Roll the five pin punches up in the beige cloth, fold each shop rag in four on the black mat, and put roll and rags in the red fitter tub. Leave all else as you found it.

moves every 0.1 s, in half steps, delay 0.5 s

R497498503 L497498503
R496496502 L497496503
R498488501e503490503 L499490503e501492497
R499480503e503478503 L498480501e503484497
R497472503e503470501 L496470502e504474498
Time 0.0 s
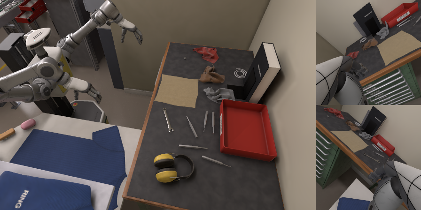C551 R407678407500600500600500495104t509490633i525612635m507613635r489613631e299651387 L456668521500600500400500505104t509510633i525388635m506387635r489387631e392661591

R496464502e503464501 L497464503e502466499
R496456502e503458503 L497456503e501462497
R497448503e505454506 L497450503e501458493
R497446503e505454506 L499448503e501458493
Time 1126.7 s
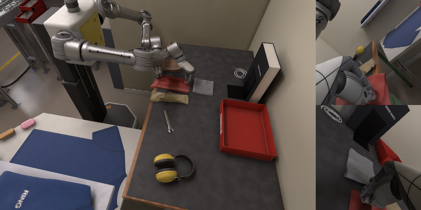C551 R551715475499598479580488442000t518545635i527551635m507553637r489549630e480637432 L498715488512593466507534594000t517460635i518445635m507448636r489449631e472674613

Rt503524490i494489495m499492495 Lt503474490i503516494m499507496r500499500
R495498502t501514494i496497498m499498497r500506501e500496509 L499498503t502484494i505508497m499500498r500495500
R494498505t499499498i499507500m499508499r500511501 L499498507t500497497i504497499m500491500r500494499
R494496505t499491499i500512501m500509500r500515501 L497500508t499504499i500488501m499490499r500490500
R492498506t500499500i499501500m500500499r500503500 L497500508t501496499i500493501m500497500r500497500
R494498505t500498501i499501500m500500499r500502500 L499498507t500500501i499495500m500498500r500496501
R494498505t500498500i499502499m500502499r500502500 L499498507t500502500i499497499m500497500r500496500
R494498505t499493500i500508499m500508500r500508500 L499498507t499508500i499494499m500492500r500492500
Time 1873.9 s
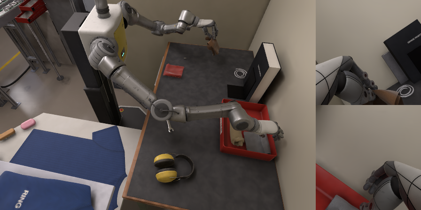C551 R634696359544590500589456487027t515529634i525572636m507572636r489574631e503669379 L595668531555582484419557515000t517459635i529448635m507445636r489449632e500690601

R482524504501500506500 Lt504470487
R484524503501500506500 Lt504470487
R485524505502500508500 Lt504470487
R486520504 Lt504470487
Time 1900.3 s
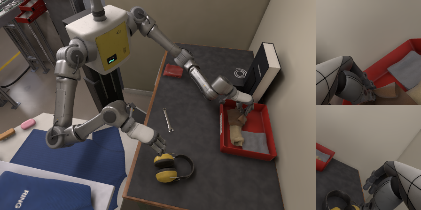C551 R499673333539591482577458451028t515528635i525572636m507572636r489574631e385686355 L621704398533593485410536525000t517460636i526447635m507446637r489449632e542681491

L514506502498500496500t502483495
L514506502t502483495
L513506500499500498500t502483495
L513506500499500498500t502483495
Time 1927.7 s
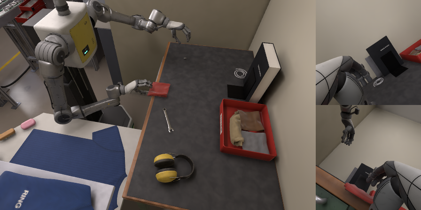C551 R481722465586550509550413499077t511504634i525598636m507597636r489598632e352725415 L543668521546586480417550525044t514480634i525419635m506419635r489418632e461680606

R504498498t500501500i500499500m500499500r500499500
R509500496501500497500t500502500
R514500496500500496500t500504500r500498500
R514500496500500496500t500509500i500497500m500498499r500498500
R513498494500500496500t500501500i500498500m500498500
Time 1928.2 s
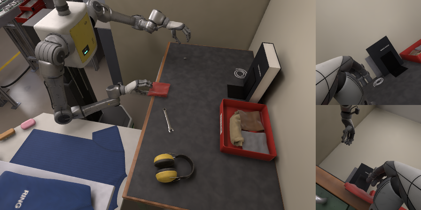C551 R481723465586550509550413499077t511504634i525598636m507597636r489598632e352725415 L542668521546586480417550525044t514480634i525419635m506419635r489418632e461680606

R513498494500500496500t500504500i500498500m500498500r500498500
R514498496500500496500t500497500i500499500
R512500497t500499500m500498500
R514500496500500496500t500499500i500498500r500499500
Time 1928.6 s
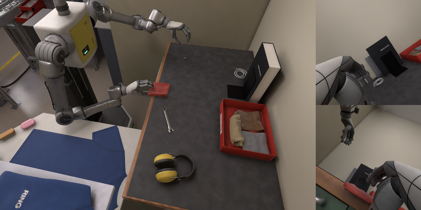C551 R484723464587548509548412499072t512508634i525596636m507596635r489596631e356725412 L542668521546586480417550525044t514480634i525419635m506419635r489418632e461680606

R514500496t500501500i500499500r500499500
R512500497500500496500t500503500r500498500
R512498497t500508500i500497500m500498500r500496500
Rt500503500m500497500r500498500
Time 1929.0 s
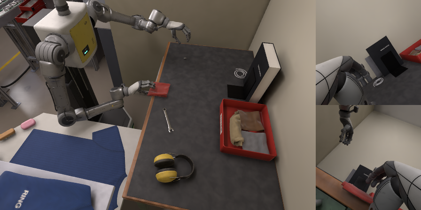C551 R487723464589545509545411499069t512509634i525594636m507594635r489595631e360724410 L542668521546586480417550525044t514480634i525419635m506419635r489418632e461680606

R499498498t500502500i500499500m500499500r500496500
R496496500t500506500i500496500m500497500r500497500
Rt500502500i500497500m500497500
R497496499t500503500i500495500m500495500r500496500
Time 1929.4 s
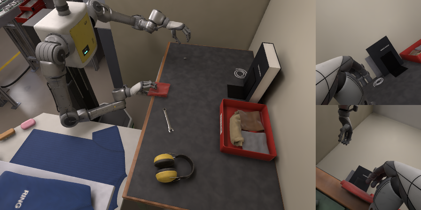C551 R491723463590542509543410499065t512512634i525593636m507593635r489593631e364724408 L542668521546586480417550525044t514480634i525419635m506419635r489418632e461680606

R497494499t500502500i500495500m500495500r500495500 L499498498
R496494500i500495500m500495500r500495500
R496494500501500502500t500501500i500499500m500499500r500495500
Rt500506499i500497499m500498499r500496500
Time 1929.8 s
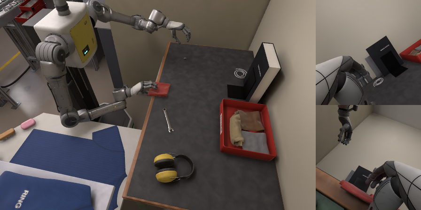C551 R491722463590542509543410499056t513517634i525589636m506589635r489589632e364724408 L542668521546586480417550525044t514480634i525419635m506419635r489418632e461680606

R496496500t500502500i500497500m500497500
R495496498t501504500i500495500m500495500r500496500
R497496497498500501500t500503500i500496500r500495500
R497496499499500503500i500495500m500495500
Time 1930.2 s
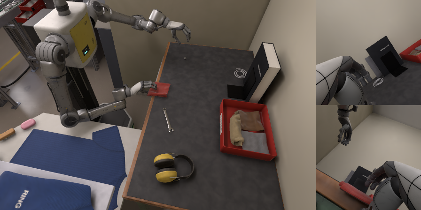C551 R490722463590543509543410499049t513518634i525584636m506584635r489583632e363724409 L543668521546586480417550525044t514480634i525419635m506419635r489418632e461680606

R496494500t500503500i500495500m500495500r500496500
R496494500t500503500i500496500m500495500r500497500
R496494500i500495500m500495500r500496500
R496494500501500502500t500503500i500495500m500495500r500496500
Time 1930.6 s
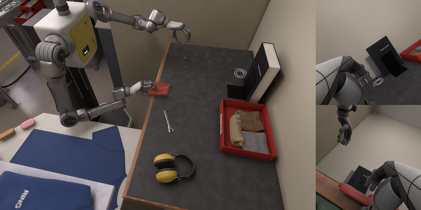C551 R490721463589544509544410499041t514523634i525579635m506580635r489578632e362724409 L543668521546586480417550525044t514480634i525419635m506419635r489418632e461680606

R496496500499500503500t500503500m500495500r500495500
R496498500499500503500t500503500i500496500m500495500
R496498500t501503500i500495500m500495500r500496500
R496496500t501504500
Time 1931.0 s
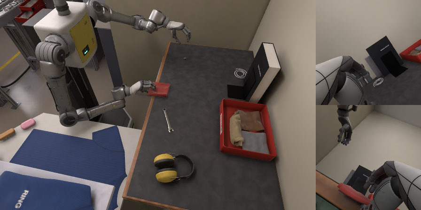C551 R489720463589545509545411499032t515526634i525574635m506574635r489574632e361724410 L543668521546586480417550525044t514480634i525419635m506419635r489418632e461680606

R496496500500500500500i500495500m500496500r500496500
Rt501504500i500495500m500495500r500494500
R496498500501500502500t501504500i500495500m500495500
Ri500495500m500495500r500494500
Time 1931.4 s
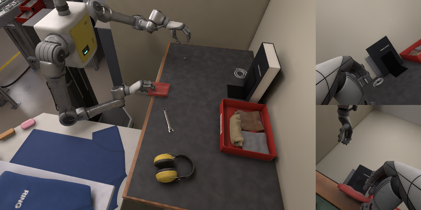C551 R489720463588546509547412499023t515529634i525568635m506568635r489569632e360725412 L543668521546586480417550525044t514480634i525419635m506419635r489418632e461680606

R495498498499500503500t501504501i500495500m500495500r500494500
Ri500495500m500495500r500494500
R496496500501500502500t501504500i500494500m500495500r500494500
Rt501506500i500494500m500495500r500494500
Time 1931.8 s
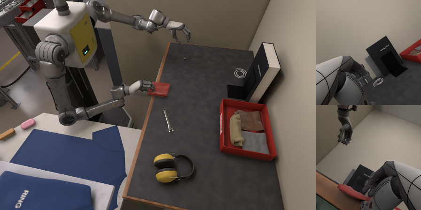C551 R488720463588547509548412499011t516534634i525562636m506562635r489562632e359725413 L543668521546586480417550525044t514480634i525419635m506419635r489418632e461680606

Rt501506500i500494499m500494500
Rt501507499
Ri499496499m500496498
Rt502514496i497493498m500494497
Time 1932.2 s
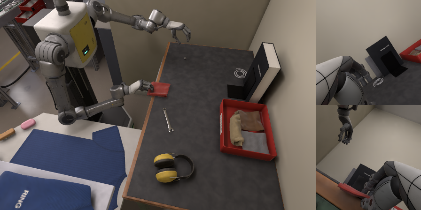C551 R488720463587549509549413499003t516537635i525557636m506557636r489556632e358725414 L543668521546586480417550525044t514480634i525419635m506419635r489418632e461680606

Rt502519494i497490496m499493496
Rt502520493i497489496m499492496
Rt502520493
Rt502520494
Rt502520494
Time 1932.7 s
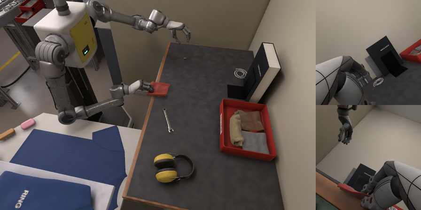C551 R488719463587549509549413499000t516538636i526554636m507555637r489552632e358725415 L543668521546586480417550525044t514480634i525419635m506419635r489418632e461680606

Rt502520493
Rt502520493
Rt502520493
Rt502520494
Rt502520494
Rt502520494
Rt502520493
R499496498499500503500t502520493
R501492497500500504500t502520493
R502486499499500507500t502520493e488512550
R504480498499500507500t502520494e486514566
R505472496500502509500t502520494e497510552
R507470497499502512500t502520494e515504519
R508470498498500514500t502520493e542498467
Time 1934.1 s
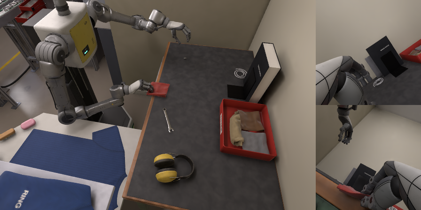C551 R488719463586550509550413499000t516538636i526553636m507556637r489552632e357726417 L543668521546586480417550525044t514480634i525419635m506419635r489418632e461680606

R511468499499498516500t502520493e562492434
R514468496499500516500t502520493e568488436
R515466495499500512500t502520494
R515466495498500510500t502520494
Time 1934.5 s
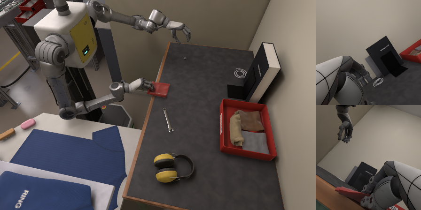C551 R489715462583555509556417499000t516538636i526553636m507556637r489552632e356728426 L542668521546586480417550525044t514480634i525419635m506419635r489418632e461680606

R515466495500500509500t502520494
R517466494499500507500t502520493
R519468494498500505500t502520493
R519468494501500506500t502520493
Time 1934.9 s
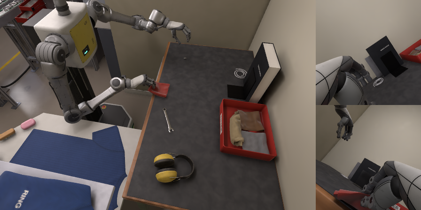C551 R492709462576564509564424501000t516538636i526553636m507556637r489551632e369726414 L543668521546586480417550525044t514480634i525419635m506419635r489418632e461680606

R518468492501500506500t502520493
R519468489499500507500t502520494
R519468489499500507500t502520494m499491496
R519470489499502507500t502520494
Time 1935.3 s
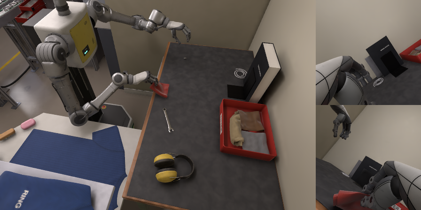C551 R496702461572569509569428502000t516538636i526554636m507556637r489551632e380723409 L543668521546586480417550525044t514480634i525419635m506419635r489418632e461680606

R518470487499502507500t502520493e553476480
R520468486499500507500t502520493e552474479
R519470485500500509500t502521493e547474483
R516472482500502509500t502521493e541476484
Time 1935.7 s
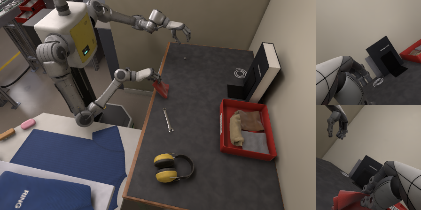C551 R501696459568572509573431502000t516538636i526553636m507556637r489551632e391720405 L543668521546586480417550525044t514480634i525419635m506419635r489418632e461680606

R514474478499502507500t502521493
R512474473499500507500t502521493
R509476472501500506500t502521493
R506480471501502506500t502521493
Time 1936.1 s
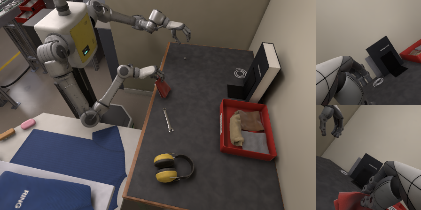C551 R506690457564576508576436502000t516538636i526553636m506556638r489551632e401715401 L543668521546586480417550525044t514480634i525419635m506419635r489418632e461680606

R504480470500504504500t502521493
R503482468498504505500t502521493
R502484466498504505500t502521493
R499484465500504504500t502521493
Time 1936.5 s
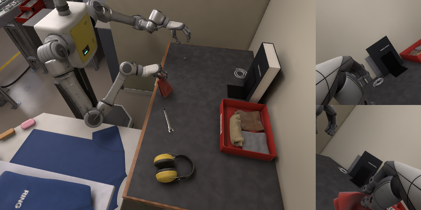C551 R509684451559580508581441502000t516538636i526553636m506556638r489551632e407710397 L543668521546586480417550525044t514480634i525419635m506419635r489418632e461680606

R499486463500504504500t502521493
R498486466500502504500t502521493
R498486466500502504500t502521493
R498486466500502504500t502521493
